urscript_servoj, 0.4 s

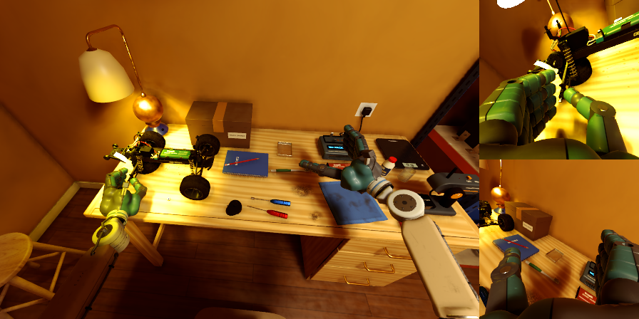R joints 3 28 100 81 -29 22, 627 -262 222, 87 48 -13, 49 -82 28, 156, tips 0 -96 181, 43 93 184, 14 93 184, -14 93 184, -43 93 184. L joints -11 21 93 -58 -20 144, 542 494 76, 91 37 -21, 24 -85 -47, 15, tips 0 24 181, 43 -17 184, 14 -17 184, -14 -17 184, -43 -17 184. Torso joints 544. Camera 101 7 695, 70 6 -71, 8 -100 0
servoj([0.0457, 0.4809, 1.7492, 1.4079, -0.5131, 0.3828]) # right
rq_move(0) # right
set_thumb([0.000, -0.096, 0.181]) # right
set_index([0.043, 0.093, 0.184]) # right
set_middle([0.014, 0.093, 0.184]) # right
set_ring([-0.014, 0.093, 0.184]) # right
set_little([-0.043, 0.093, 0.184]) # right
servoj([-0.1850, 0.3739, 1.6149, -1.0046, -0.3502, 2.5138]) # left
rq_move(230) # left
set_thumb([0.000, 0.024, 0.181]) # left
set_index([0.043, -0.017, 0.184]) # left
set_middle([0.014, -0.017, 0.184]) # left
set_ring([-0.014, -0.017, 0.184]) # left
set_little([-0.043, -0.017, 0.184]) # left
set_torso([0.544])

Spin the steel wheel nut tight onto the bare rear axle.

servoj([-0.1815, 0.3681, 1.5934, -1.0531, -0.3404, 2.5592]) # left
rq_move(231) # left
set_thumb([0.000, 0.023, 0.181]) # left
set_little([-0.043, -0.018, 0.184]) # left
